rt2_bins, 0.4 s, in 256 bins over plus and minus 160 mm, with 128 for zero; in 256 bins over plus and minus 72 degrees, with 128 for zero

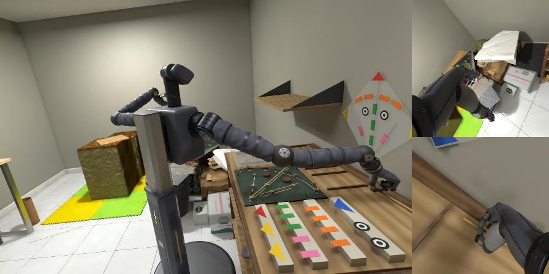R 488 -793 878, 0 0 -100, 74 -67 0, 0, tips 18 37 106, 19 52 108, 7 45 63, -10 42 56, -22 42 51. L 319 499 1181, 0 0 -100, -97 -26 0, 96, tips 15 12 123, 21 -106 124, 4 -106 125, -13 -107 122, -28 -104 102. Base. Camera -547 -888 1427, 64 72 -27, 72 -68 -11

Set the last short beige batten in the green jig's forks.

0 128 128 157 128 128 128 255 128 128 128 128 128 128 128 128 128 128 128 128 128 128 128 128 128 157 128 128 128 0 128 128 128 128 128 128 128 128 128 128 128 128 128 128 128 128 128 128
